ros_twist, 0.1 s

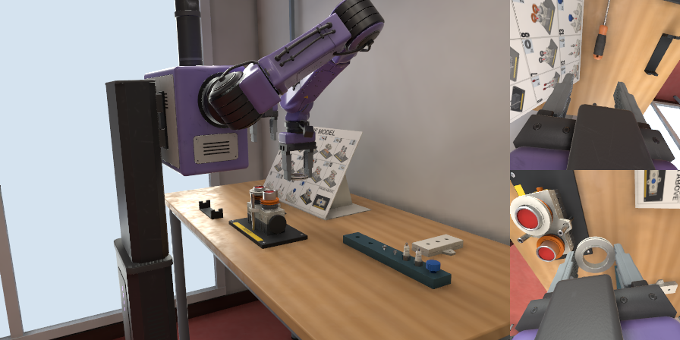R 334 -54 166, 0 0 -100, 100 -2 0, 58. L 387 257 239, 0 1 -100, -100 2 0, 66. Base. Camera -288 -1070 416, 42 89 -19, 90 -44 -4

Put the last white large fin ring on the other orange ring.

right_twist: {linear: {x: 0.000, y: 0.000, z: 0.000}, angular: {x: 0.00, y: 0.00, z: 0.00}}
right_gripper: {position: 0.048}
left_twist: {linear: {x: 0.000, y: 0.000, z: 0.000}, angular: {x: 0.00, y: 0.00, z: 0.00}}
left_gripper: {position: 0.066}
cmd_vel: {linear: {x: -0.237, y: 0.000}, angular: {z: 0.01}}
